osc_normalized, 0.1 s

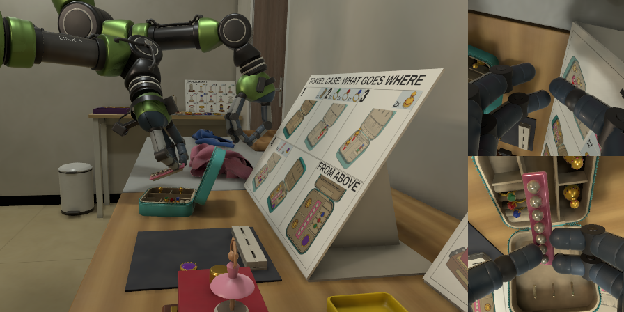R 485 26 877, 41 2 -91, -3 100 1, 6, tips 0 -11 128, 12 12 130, -12 12 130. L 607 166 922, -17 -25 -96, 94 26 -23, 5, tips 0 12 145, 12 -18 147, -12 -2 143. Base. Camera 633 -632 1040, -6 98 -20, 100 7 3

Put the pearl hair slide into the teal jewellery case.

[0.000, 0.000, -0.002, 0.000, 0.000, 0.000, 1.00, 0.000, 0.000, 0.000, 0.000, 0.000, 0.000, 0.000, 0.000, 0.000, 0.000, 0.000, 0.000, 0.000, 0.000, 0.000, 0.92, 0.000, 0.000, 0.000, 0.000, 0.000, 0.000, 0.000, 0.000, 0.000, 0.000, 0.000, 0.000]
